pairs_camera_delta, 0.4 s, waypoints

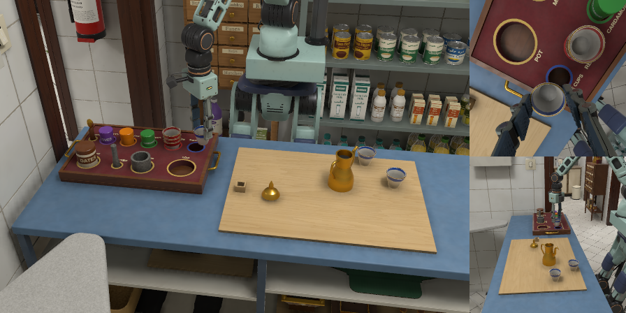R -97 -84 1485, 0 82 58, -59 -47 66, 51. Base. Camera 904, 0 -82 -58

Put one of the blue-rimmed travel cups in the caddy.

position x=-24 y=+7 z=+26 rotation rx=+0.0 ry=+1.6 rz=+1.2 grip=-9 | base forward=+0 left=+0 turn_left=+0.0
